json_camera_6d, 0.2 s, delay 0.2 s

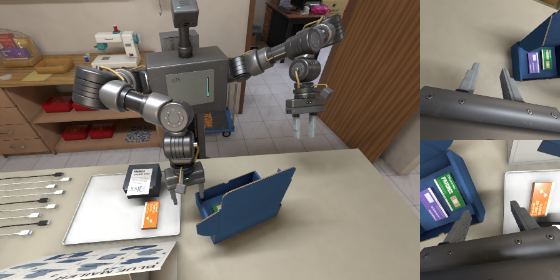R -70 184 660, 5 82 57, -96 19 -19, 75. L 320 -19 694, 9 98 19, -99 11 -11, 41. Base. Camera 1544, -1 -73 -68
{"right": {"position": [-0.070, 0.184, 0.660], "rotation": [0.264, 0.544, -0.797, -0.963, 0.192, -0.189], "gripper": 0.075}, "left": {"position": [0.320, -0.019, 0.694], "rotation": [0.127, 0.180, -0.975, -0.988, 0.108, -0.109], "gripper": 0.041}, "base": [0.000, 0.000, 0.000]}

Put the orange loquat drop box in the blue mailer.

{"right": {"position": [-0.169, 0.186, 0.662], "rotation": [0.140, 0.564, -0.814, -0.990, 0.100, -0.100], "gripper": 0.075}, "left": {"position": [0.321, -0.019, 0.694], "rotation": [0.127, 0.180, -0.975, -0.988, 0.108, -0.109], "gripper": 0.041}, "base": [0.000, 0.000, 0.000]}
